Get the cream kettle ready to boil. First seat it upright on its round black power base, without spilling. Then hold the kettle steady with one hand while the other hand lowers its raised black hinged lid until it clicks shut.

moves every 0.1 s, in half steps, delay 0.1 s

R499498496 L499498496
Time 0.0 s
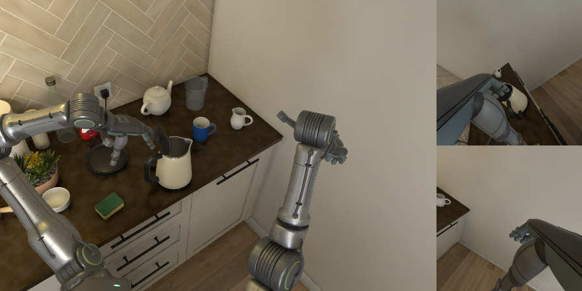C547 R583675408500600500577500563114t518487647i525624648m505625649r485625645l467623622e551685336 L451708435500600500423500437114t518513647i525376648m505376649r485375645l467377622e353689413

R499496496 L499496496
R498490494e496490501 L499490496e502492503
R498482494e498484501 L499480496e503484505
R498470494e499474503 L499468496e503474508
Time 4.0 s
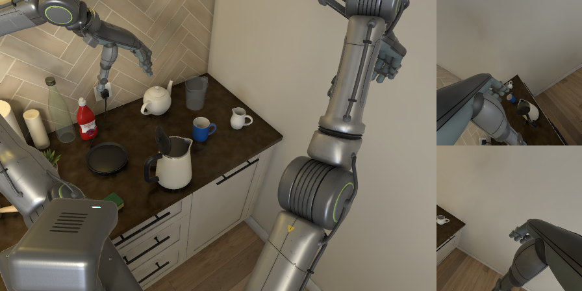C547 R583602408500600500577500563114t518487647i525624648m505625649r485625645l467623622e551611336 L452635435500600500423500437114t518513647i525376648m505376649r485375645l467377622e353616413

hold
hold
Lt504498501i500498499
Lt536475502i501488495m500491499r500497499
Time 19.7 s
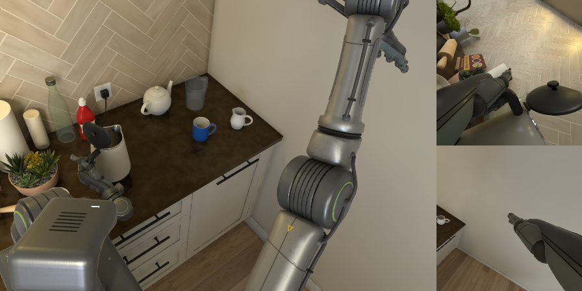C547 R583602408500600500577500563034t567623588i531668619m505682621r479672616l453643606e551611335 L406748466486479597598511516000t564381592i526446592m506444589r486443585l465440588e375772369

L460494490502486496500
hold
Lr500500499
Li500499497
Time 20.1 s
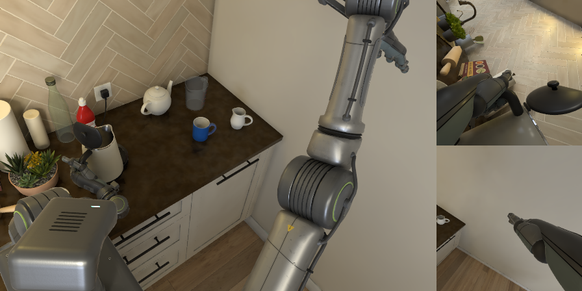C547 R583602408500600500577500563034t567623588i531668619m505682621r479672616l453643606e552611335 L399748465479480596597511523000t564381592i526446592m506444588r486444585l465440588e371770371

hold
L499492496506500494500r500500499
Li500499497
hold
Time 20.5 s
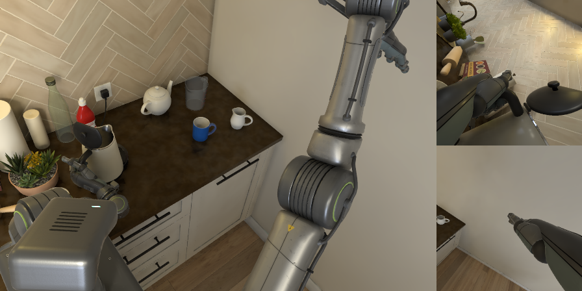C547 R583602408500600500577500563034t567623588i531668619m505682621r479672616l453643606e552611335 L399748465479480596597510524000t564381592i526447592m506445588r486444584l465440588e370769371

hold
Lr500500499
L501492497505500497500
L498492504505498497500
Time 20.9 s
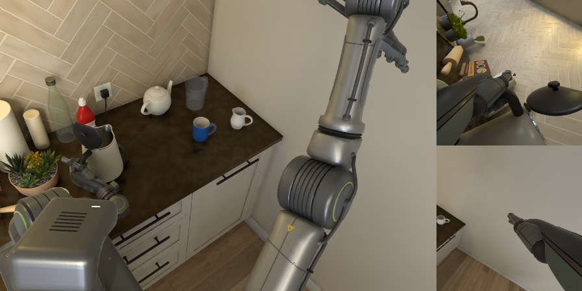C547 R583602408500600500577500563034t567623588i531668619m505682621r479672616l453643606e552611335 L399748465479479595597510524000t564381592i526447591m506445588r486444584l465440588e371769371

L495492515
L491490530504494495500
L488492547504492495500
L486492555504490495500i501499497r500500499
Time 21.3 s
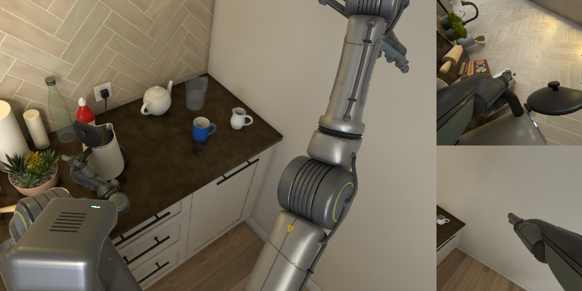C547 R583602408500600500577500563034t567623588i531668619m505682621r479672616l453643606e552611335 L398748468477479595596510525000t564381592i526447591m506445588r486445584l465440588e370769374

L489494553
L493494548
L498496540502496496500i500499497
L499496539
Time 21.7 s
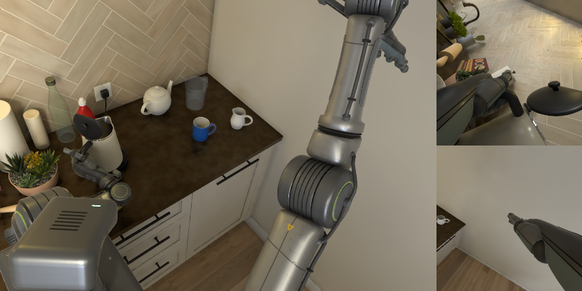C547 R583602408500600500577500563034t567623588i531668619m505682621r479672616l453643606e552611335 L396749476474478594595509529000t564381592i526447591m506445588r486445584l465440588e370766385

L501496538
L500500536
L502506532
L501514523
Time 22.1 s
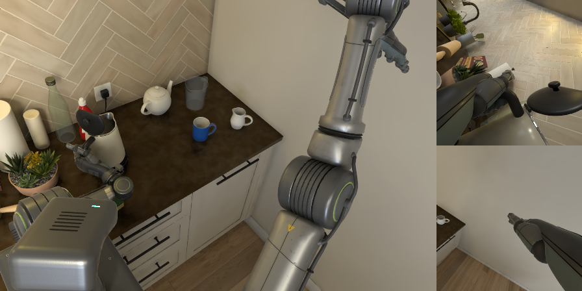C547 R583602408500600500577500563034t567623588i531668619m505682621r479672616l453643606e552611335 L396750484472478594595509530000t564381592i526448591m506445588r486445584l465440588e372764391

L500518512m500499498
L499520503
L501518497
L499510496
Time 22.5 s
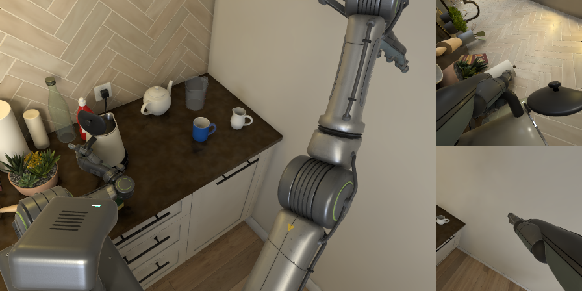C547 R583602408500600500577500563034t567623588i531668619m505682621r479672616l453643606e552611335 L396754486472479594595509530000t564381592i526448591m506445588r486445584l465440588e374765392

hold
L499498496
hold
Lm500500498
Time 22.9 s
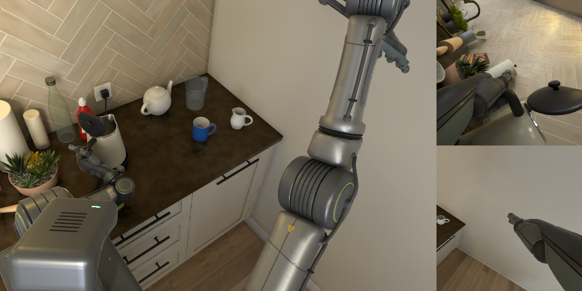C547 R583602408500600500577500563034t567623588i531668619m505682621r479672616l453643606e552611335 L396756486473479594595509530000t564381592i526447590m506445588r486445584l465440588e375765392

hold
hold
R499504496500496500500 L499496496505500497500
R499510498500492500500
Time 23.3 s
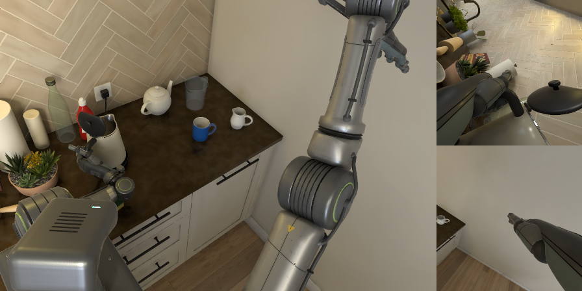C547 R583602408500600500577500563034t567623588i531668619m505682621r479672616l453643606e552611335 L396756486473479594595509530000t564381592i526447590m506445587r486445584l465440588e374765392

R498518501498484501500
R498524504498480501500
R500530507497474499500 L501496497
R498536508496470501500 L501494497
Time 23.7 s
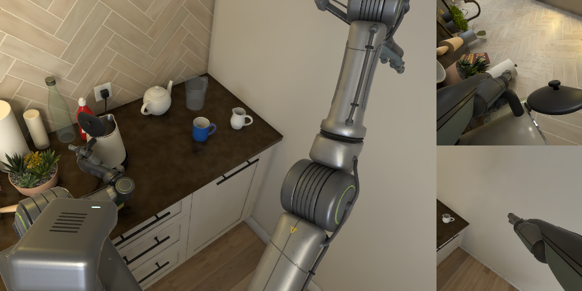C547 R583605409500600499572501570034t567623588i531668619m505682621r479672616l453643606e553614336 L396756486473479594595508530000t564381592i526447590m506446587r486445584l465440588e374765392

R499540510496466501500 L499484498
R497542509498466501500 L499472498
R498542508498466501500 L501454497
R499540506500466500500 L509436496504502499500
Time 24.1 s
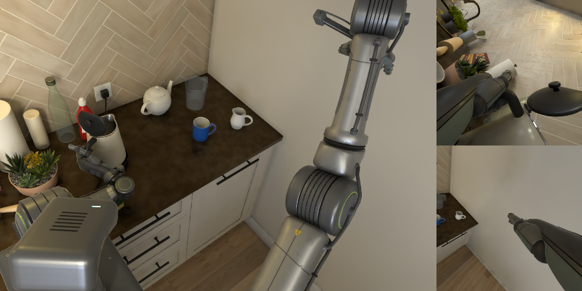C547 R583610412500600497560503580034t567623588i531668619m505682621r479672616l453643606e558620337 L396755487472480594595509530000t564381592i526448590m506446587r486445584l465440588e374765392

R499540503500466500500 L533426495503504498500i500499497
R498540501502466499500 L559428492503508498500
R498542504502464499500 L587432491505512497500
R499542506502464499500 L606436490505514497500
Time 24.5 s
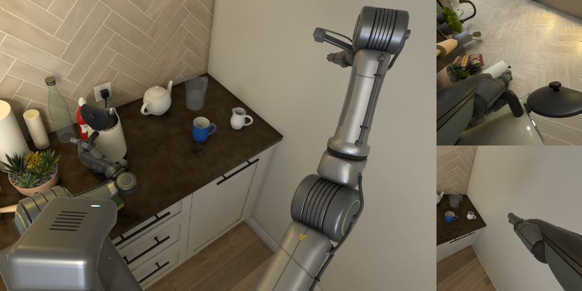C547 R583618414502600496541502591034t567623588i531668619m505682621r479672616l453643605e562627338 L402745486475480595596510527000t564381592i526448590m506446588r486445584l465440588e374764395

R499544506502466499500i501503496 L618438490505516497500
R498542504503466498500 L625442490505516497500
R495542503504466499500 L627446489505516497500
R494542502506466498500 L627448489505516497500i501499497r500500499
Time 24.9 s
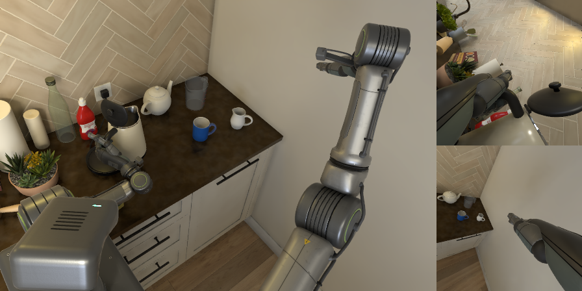C547 R583625416504600498522501597034t567623588i532668619m505682621r479672616l453643605e566635339 L421737485482480596598510520000t564381592i525448590m506446587r486445584l465440588e387769395

R494542502506466498500 L628450487505516497500
R494544502506466498500 L629450489505518497500i501499497
R494544502508466497500 L629450489505518497500
R494544499509466499500 L629450489505518497500
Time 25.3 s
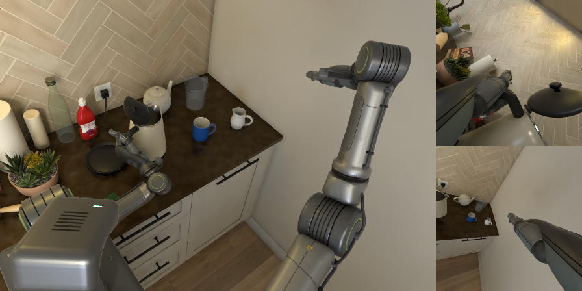C547 R582632418505600501506498600034t567623588i532668619m505682621r479672616l453643605e570643339 L439731484489480597599510513000t564381592i526449590m506446587r486445584l465440588e406775393

R494544499511468498500 L629450489505518497500i500499497
R494544499511468498500 L629450489505518497500
R493544497512468497500 L629452489504518495500
R492546498512468497500 L629454489504518495500i500499497m500499498
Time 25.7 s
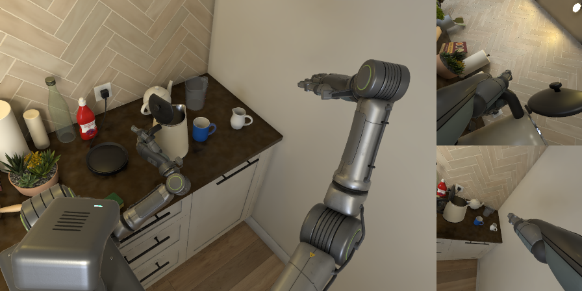C547 R581639419506600507487493599034t567623588i532668619m505682621r479672616l453643605e573652339 L461724483498479598599510504000t564381592i526449590m506446587r486446583l465440588e426777391

R493546497513468498500 L629456489504516495500
R493546497513468498500 L631458488502516496500
R492546496516470499500 L631458488502516496500
R491548494516470499500 L631460488502516496500
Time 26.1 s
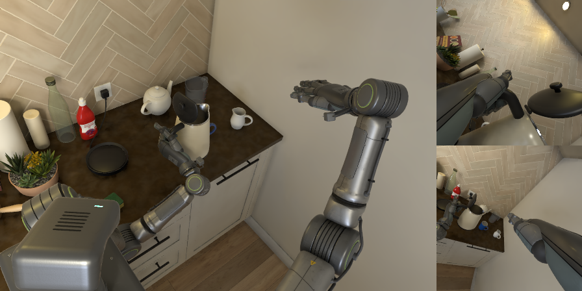C547 R580648420506598516467486593034t567623588i532668619m505682621r479672616l453643605e576662338 L485718481507479598599510495000t564381592i525450589m506447587r486446583l465440588e445775388

R491548494518470498500 L631460488504514495500i501499497
R491548494518470498500 L631460488504514495500
R491548494519472497500 L631458488502514496500m500499498
R492548491519474497500l499503497 L629458489502514496500i500499497
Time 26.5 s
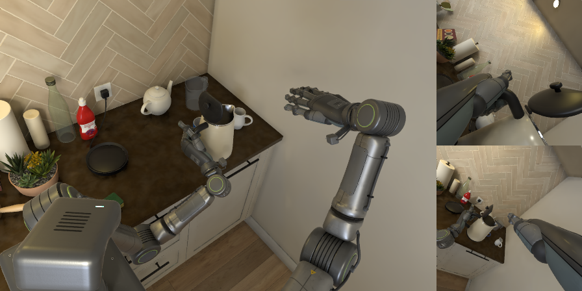C547 R579655421504597526453479586034t567623588i532668619m505683621r479672616l453643605e579673336 L504713480513478597599510489000t564381592i526450589m506447587r486446583l465440588e461770386

R492542491518476498500 L627460489501514494500
R491536489516480499500l500503497 L622460489501512494500
R492526491514484500500l500502497 L612462488501512494500t501500500
R493518490510488501500 L600466489501512494500i501499497
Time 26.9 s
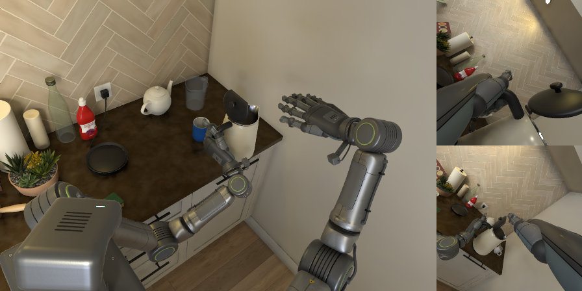C547 R578663421501593537441471575034t567623588i532668619m505683621r479672616l453646602e580683334 L527708478520478595598510481000t564381592i526450589m506447587r486446583l465440588e476763386

R495510492 L583470491501510494500
R496502493l499502498 L567474492501510497500m500499498
L549478494501508497500
Rl500501498 L534482494
